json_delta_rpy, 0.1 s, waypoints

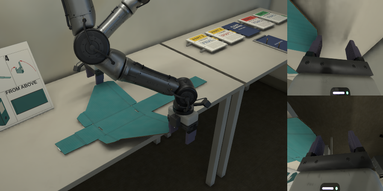R 356 -38 75, 4 -1 -100, 100 -6 4, 68. L -212 -1 46, -4 1 -100, -100 6 4, 68. Base. Camera 849 -696 781, -60 57 -56, 69 72 0

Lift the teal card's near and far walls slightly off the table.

{"right": {"position": {"x": -23.8, "y": 1.9, "z": 44.0}, "rotation": {"roll": 0.1, "pitch": 0.7, "yaw": -0.9}, "grip": 0.74}, "left": {"position": {"x": 16.6, "y": -1.0, "z": 46.6}, "rotation": {"roll": -0.2, "pitch": -0.5, "yaw": 0.0}, "grip": 0.74}, "base": {"forward": -0.1, "left": 0.3, "turn_left": 0.0}}
